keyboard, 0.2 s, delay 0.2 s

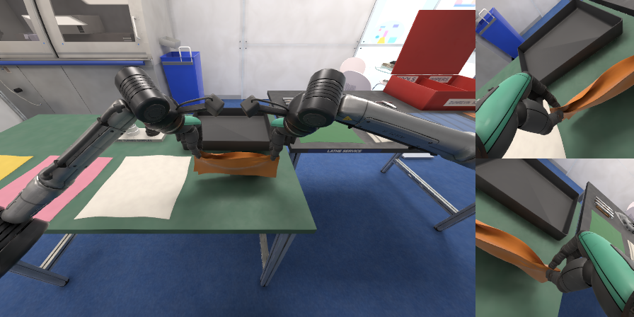R 98 281 338, -6 100 1, 3 0 100, 0, tips 16 39 124, 16 54 124, 6 45 63, -10 43 56, -22 41 51. L -109 279 342, 6 100 0, -4 0 -100, 0, tips 16 -40 123, 16 -55 124, 6 -45 63, -10 -43 56, -22 -42 51. Base. Head 0 28. Camera 394, 0 66 75, 100 0 0

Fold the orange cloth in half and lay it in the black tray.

R> r18 w2 q1 L> r18 s1
